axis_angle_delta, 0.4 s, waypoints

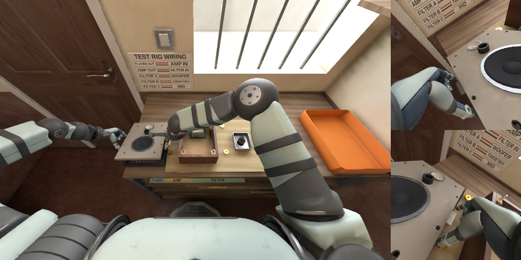R 454 144 66, -21 34 -91, 97 -1 -23, 52, tips 12 -5 105, 12 84 105, 5 36 62, -8 34 55. L 448 364 67, -21 -34 -91, -97 -6 25, 53, tips 13 5 104, 12 -84 105, 5 -37 62, -8 -34 55. Base. Head 0 55. Camera 127 4 636, 57 0 -82, 0 -100 0

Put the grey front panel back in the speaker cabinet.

right position: -0.1 1.6 -0.2; rotation: -0.25 0.57 -0.78 1.3; gripper: 5.2; thumb: 0.0 0.1 0.0; index: 0.0 0.0 0.0; middle: 0.0 0.0 0.0; ring: 0.0 0.0 0.0
left position: 0.0 -1.6 -0.2; rotation: -0.01 0.29 -0.96 1.0; gripper: 5.3; thumb: 0.0 -0.1 0.0; index: 0.0 0.1 0.0; middle: 0.0 0.0 -0.1; ring: 0.0 0.0 -0.1
base: 0.0 0.0 0.0
